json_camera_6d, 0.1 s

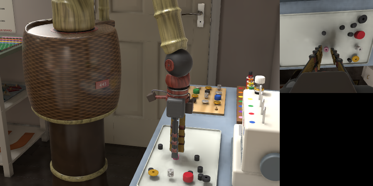R 113 174 1195, 0 94 33, -24 32 -92, 32. Base. Camera 608, -1 -94 -34
{"arm": {"position": [0.113, 0.174, 1.195], "rotation": [0.971, 0.076, -0.227, -0.239, 0.323, -0.916], "gripper": 0.032}, "base": [0.000, 0.000, 0.000]}

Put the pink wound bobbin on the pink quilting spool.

{"arm": {"position": [0.113, 0.184, 1.198], "rotation": [0.971, 0.077, -0.226, -0.239, 0.323, -0.916], "gripper": 0.019}, "base": [0.000, 0.000, 0.000]}
